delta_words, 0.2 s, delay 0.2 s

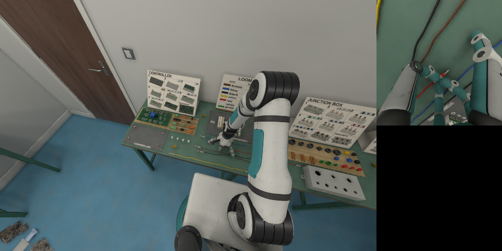R 242 898 418, 0 100 0, 53 0 85, 4, tips 0 -11 132, 93 -30 143, 5 6 133, -7 9 133, -102 -33 139. Base. Camera 1760, 0 83 55, 100 0 0

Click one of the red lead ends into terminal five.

R left 7 down 10 away 2 tipaway 0 close 4t500503498i500500500m498498498r503497498l500500500 B500500500
